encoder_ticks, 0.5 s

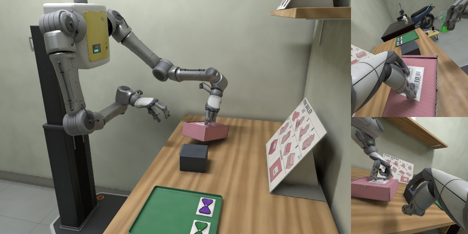R joints 11 14 -80 103 -59 -99 111, 428 -3 952, 61 3 -79, 71 -46 54, 53, tips 13 16 134, 26 85 135, 7 86 135, -11 43 71. L joints 41 16 -27 67 72 -82 -51, 635 70 907, -23 -8 -97, -11 99 -5, 16, tips 16 -27 124, 18 -71 123, 7 -47 80, -11 -43 71. Torso joints 901. Base. Camera 764 -1250 1430, -20 92 -35, 98 21 -1
2176,2206,1135,3215,1375,924,3313,53,13,16,134,26,85,135,7,86,135,-11,43,71,2514,2231,1740,2811,2869,1110,1470,16,16,-27,124,18,-71,123,7,-47,80,-11,-43,71,901,0,0,2048

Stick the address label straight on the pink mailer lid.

2176,2206,1135,3214,1375,924,3314,53,13,16,134,26,85,135,7,86,135,-11,43,71,2516,2281,1771,2859,2902,1058,1486,21,16,-25,123,16,-79,123,7,-47,80,-11,-44,72,901,0,0,2048
